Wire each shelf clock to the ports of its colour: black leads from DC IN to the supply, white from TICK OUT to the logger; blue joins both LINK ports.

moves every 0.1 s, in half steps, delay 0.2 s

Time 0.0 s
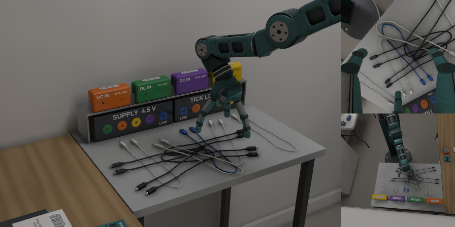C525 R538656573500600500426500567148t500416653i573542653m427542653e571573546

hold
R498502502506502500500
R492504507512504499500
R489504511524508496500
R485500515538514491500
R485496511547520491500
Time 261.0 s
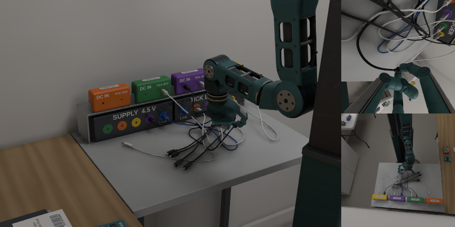C525 R544659582539572557540431560020t500530606i511506652m488507652e573605511

R443484514504440500500
R439486510502440500500
R436488506500440500500
R430492503498440500500
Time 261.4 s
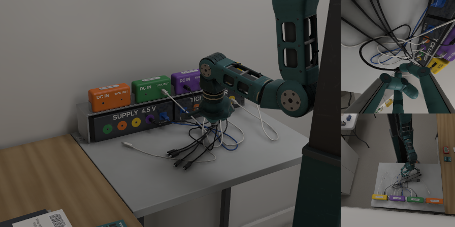C525 R533656584516570569515429569020t500530606i511506652m488507652e574605512

R428496499498442500500
R422500495496446500500
R420504495494450498500
R422510495492460499500
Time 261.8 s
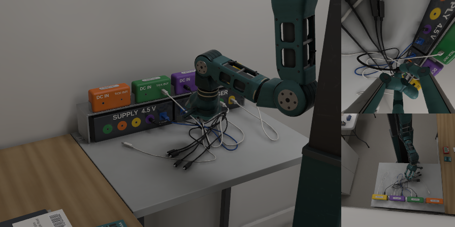C525 R515655584483571568482430569020t500530606i511506652m488507652e572606515

R425514495492470499500
R435514494492480497500
R450512495494486496500
R472506496
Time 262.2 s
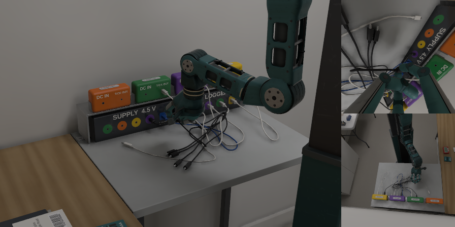C525 R499657583470575558465434567020t500530606i511506652m488507652e564607523

hold
R500500500
hold
hold
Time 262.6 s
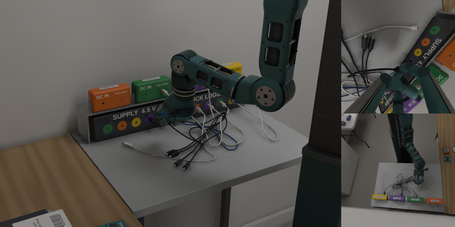C525 R495658583469576556462435566020t500530606i511506652m489507652e561607524

hold
hold
hold
hold
R484510505498500500500
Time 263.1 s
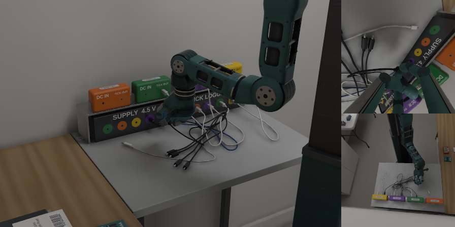C525 R495658583469576556462435566020t500530606i511506652m489507652e561607525

R467520510
R451526515
R447530516498498498500
R449528519
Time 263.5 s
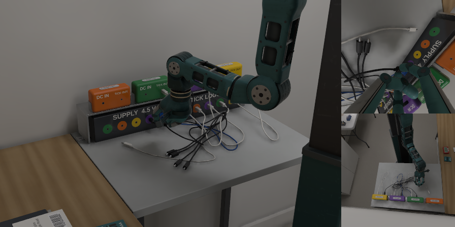C525 R491661584469577556462436567020t500530606i511506652m489507652e558607526

R455526523
R462522527498500500500
R466518530
R472514534498500500500
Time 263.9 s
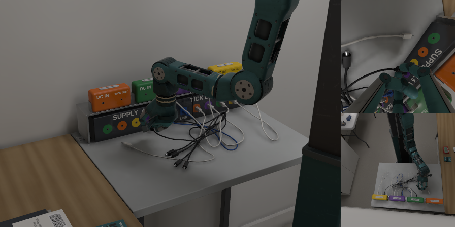C525 R481667589469578555461437567020t500530606i511506652m489507652e549606532

R478512534498500498500
R480510529
R484508525498500500500
R489506517
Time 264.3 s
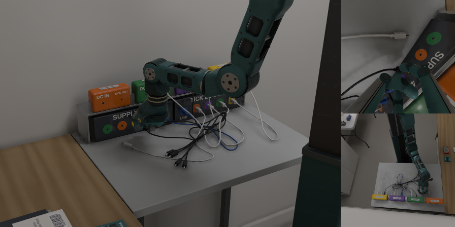C525 R475670596469579554461438568020t500530606i511506652m489507652e539604540

hold
hold
hold
hold
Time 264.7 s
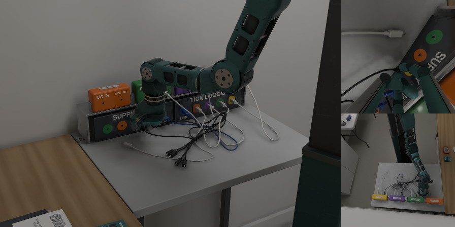C525 R473671598469579553461438569020t500530606i511506652m489507652e537603542

hold
R498496502500504500500
R494494506500508498500
R493494509
R495498508500504500500
hold
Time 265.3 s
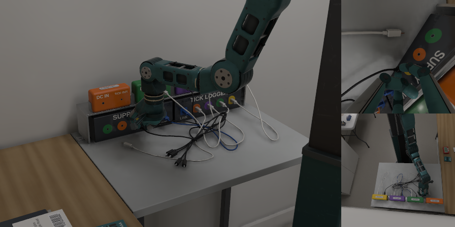C525 R473670599471579554463439570020t500530606i511506652m489507652e535602543

hold
hold
R498500504
R496500506
R495500508
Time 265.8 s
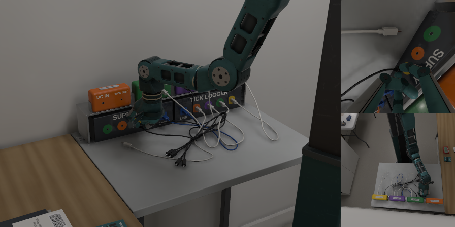C525 R472670600472579555464439570020t500530606i511506652m489507652e535602543

R495500508
R495500510
R493500515
R491500517
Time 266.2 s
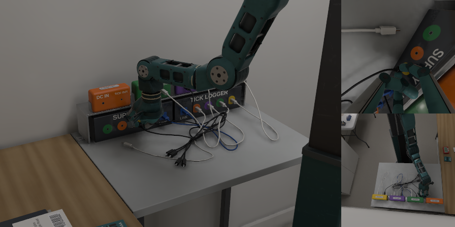C525 R472670601472579554464439570020t500530606i511506652m489507652e534601544

R489500517
R491498517
hold
hold
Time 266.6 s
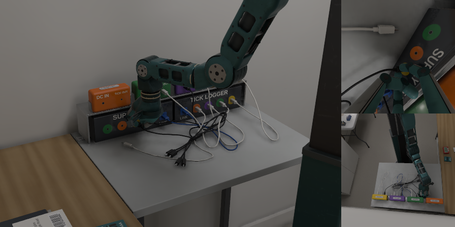C525 R471670602472579554463439571020t500530606i510506651m489506652e533600545

hold
R495500508
R498500504
R498500504
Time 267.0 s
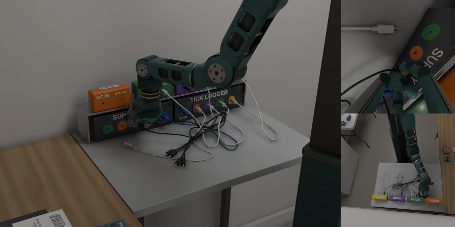C525 R471670602472579554463439571020t500530606i511506651m489506652e533600545

R498500504
R498500504500500500500
hold
Ri504502500m499500499
Ri510506499m493504500
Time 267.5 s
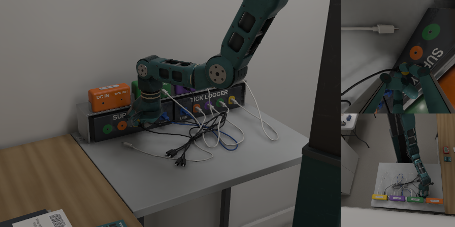C525 R471670602472579554463439570020t500530606i511506651m489506652e533601545

Rm490506499
Rt500500501i511506499m489506500
Ri501501501m497501501
Ri497498502m503498501
Ri494497502
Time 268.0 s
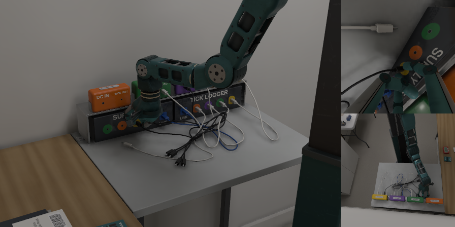C525 R471670602472579554464439570035t500530606i521512650m479512651e533601545

hold
Rm502499500
hold
hold
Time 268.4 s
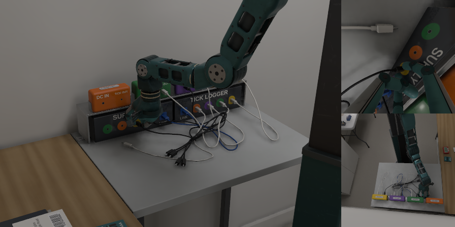C525 R471670602472579554464439570028t500530607i516509652m484509652e533601545

R505502492
R511504481
R514506477
R513506479500500502500
R507504487
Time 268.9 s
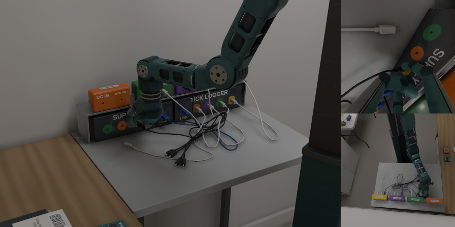C525 R472671600472579554464439570028t500530607i516509652m484509652e535602543

hold
hold
hold
Ri491495500m509495500
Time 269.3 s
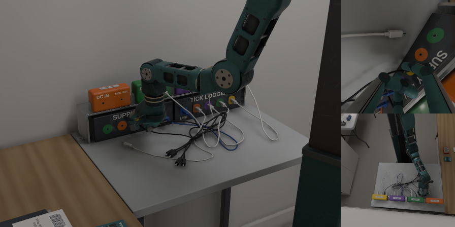C525 R474671598471579554464439570028t500530607i516509652m484509652e537603541

Ri479488487m521488487
Ri479488487m521488487
Ri482490487m519489486
Ri480489485m520489485
